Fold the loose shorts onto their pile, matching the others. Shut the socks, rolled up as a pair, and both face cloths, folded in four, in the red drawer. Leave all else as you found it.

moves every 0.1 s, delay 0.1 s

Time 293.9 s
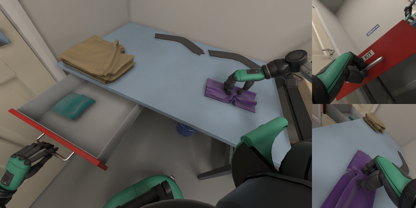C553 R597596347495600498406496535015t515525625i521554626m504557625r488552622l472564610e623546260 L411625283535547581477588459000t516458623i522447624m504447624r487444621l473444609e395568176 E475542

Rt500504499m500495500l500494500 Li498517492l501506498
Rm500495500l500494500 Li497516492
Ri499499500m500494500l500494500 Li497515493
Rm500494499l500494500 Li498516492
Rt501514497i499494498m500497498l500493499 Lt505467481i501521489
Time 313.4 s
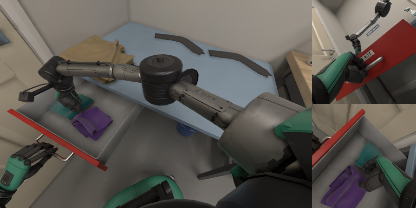C553 R422616323532594485415535540030t515524624i521569625m504569625r487569622l473571609e512546307 L411626283535547581477588459000t517458623i523449624m504449623r487446621l474445608e395568176 E475542

R503493498 Li498514494
Li499516492r500504498
Li499517492l501506498
Li500518491
R502499498t500496500i500504500m500504500r500504500l500504500 Li497512495r501503499
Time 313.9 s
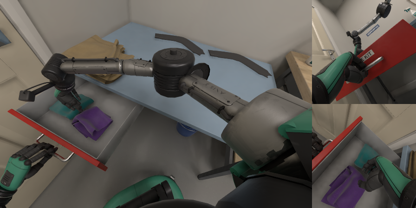C553 R423613323528595487414531541030t515524624i521569625m504569625r487569622l473571609e514545309 L411626283536547581477588459000t516458623i522448624m504449623r487447621l473444608e395568176 E475542

R506499495501501502500t500491500i500509500m500509500r500510500l500510500 Li498514493
R510499492501502504500t500490500i500509500m500510500 Li499515493
R513500490502503504500t500493500 Li499517492
R513500489502503504500t500497500l500502500 Li500518491
R512500490502502504500 Li495507497r500504498
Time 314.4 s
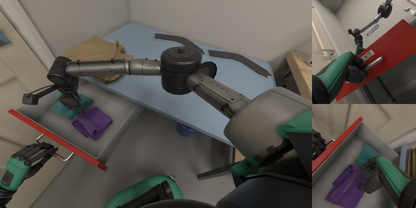C553 R427613319523597489414525544050t515514624i521579625m504580625r487579622l473581609e522545313 L411626283535547581477588459000t517458623i524449624m504449623r487447621l474445608e395568176 E475542

R511500490502502504500 Li496509496
R510501490502502504500 Li498514493
R510502490502503504500 Li498515493r501503499
R510502491502503504500
R510502490502502504500e512499504 Li497513494
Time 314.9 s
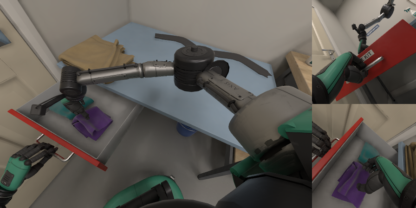C553 R432614315516598491414518548050t515514624i521579625m504580625r487579622l473582609e530546316 L411626283536547581477588459000t516458623i524448624m504449623r487447621l473444608e395568176 E475542

R509503490502502504500 Li496510495r501504498
R509504491502503504500 Li496511495
R509507491502503504500 Li498515493
R509508491503503505500 Li498516493
R507510491503503505500 Li498515493
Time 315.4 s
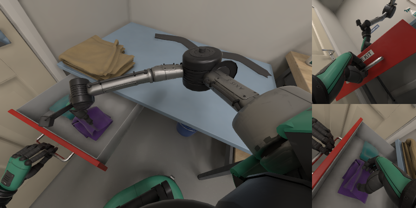C553 R436617311508600494416510553050t515514624i521579625m504580625r487579622l473582609e536548318 L411626283536547581477588459000t516458623i523448624m504449623r487447621l473444608e395569176 E475542

R504510492503502504500 Li496511495
R501511493502501502500 Li495509496
R499511493 Li498516492
R497512493
R496511492e493504498 Li497514493
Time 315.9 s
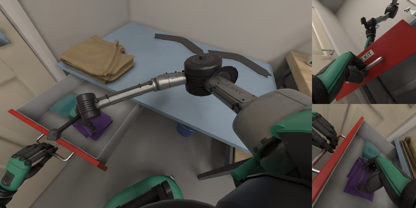C553 R436622307503600498417504555050t515514624i521579625m504580625r487579622l473582609e536552316 L411626283535547581477588459000t516458623i524448624m504449623r487447621l473444608e395569176 E475542

R495508491 Li495507497
R494504490 Li495509496m500501500
R494502489 Li499516492l501505499
R494500489 Li498516492
R495496490i501501500
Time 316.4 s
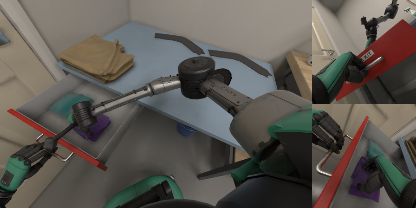C553 R433625302503600498417504555050t515514624i521579625m504580625r487579622l473582609e532553315 L411625283536547581477588459000t516458623i522448624m504449623r487447621l473444608e395568176 E475542

R497491493 Li498514494l501506498
R498487495500500501500 Li495508497l501506498
R500486498 Li495507497
R501486500 Li496512495
R501486500500499500500 Li497515493l501505499
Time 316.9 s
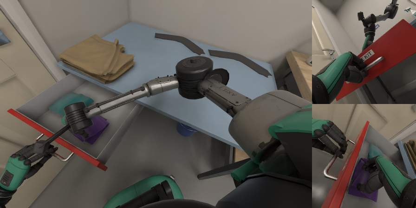C553 R432621300503600498417503555050t515514624i522580625m504580625r487579622l473582609e532552315 L411625283535547581477588459000t516458623i523448625m504449623r487447621l473444608e395568176 E475542

R502486500501499501500
R503486499501499501500e504491503
R504486500e504490503
R504486500500499500500 Li497514493
R504487500
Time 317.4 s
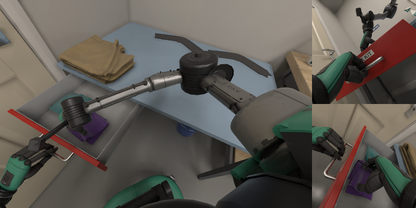C553 R433614301502600499416502554050t515514624i522580625m504580625r487579622l473582609e534548317 L411626283535547581477588459000t516458623i523448625m504449623r487447621l473444609e395569176 E475542

R505487501500499501500
R506487503 Li499516492l501506498
R507486503501499501500 Li499517492
R507486504 Li500518491
R507488503 Li500518491l501505498
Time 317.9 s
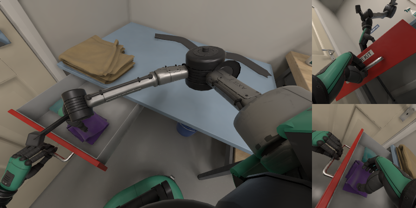C553 R436608302500600499415501553050t515514624i522580625m504580625r487579622l473582609e538545319 L411626283535547581477588459000t515458623i521448624m504449623r487447621l472444608e395569176 E475542

R505492502 Li499516492
Li499517492
Li500518491l501505499
R500500500
Lt506468483i498514494l500504499
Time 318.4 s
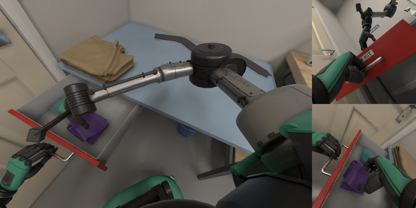C553 R437605303500600499415501553050t515514624i522580625m504580625r487579622l473582609e539544319 L411626283536547581477588459000t516458623i521448624m504449623r487447621l472444608e395569176 E475542

Lt503484493i500507497r500502499l500502499
Lt501500500i501500500m500499500r500499500l500500499
Lt500501500i500499500l500499500
Lt500501500i500499500m500498500r500498500l499498500
Lt500500499i500498500m500497500r500498500l499497500
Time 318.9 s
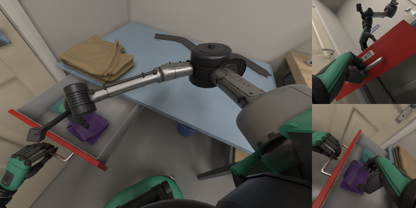C553 R437605303500600499415501553050t515514624i522580625m504580625r487579622l473582609e539544319 L411625283536546581478589459000t515462624i522447625m504448624r487446621l473443608e395568176 E475542

Lt500501499i500497500m500496500r500496500l499496500
Lt500509500i500490500m500489501r500490500l500491501
Lt500518500i500484500m500485501r500485500l500488501
Lt500517501i499485500m500485501r500487500l500487501
Lt500510501i499490501m500490501r500491500
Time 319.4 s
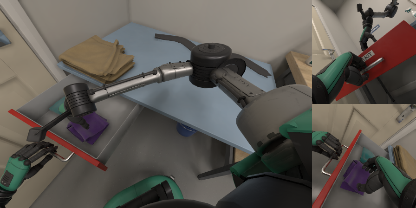C553 R437605303500600499415501553050t515514624i522580625m504580625r487579622l473582609e539545319 L411625283536547581478588459029t515476623i522432625m504433624r487431621l472430609e395568176 E475542

Ll500496500
hold
Lt500499500
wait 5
L501499500
hold
hold
R501497500t500501500r500499500 L499500498
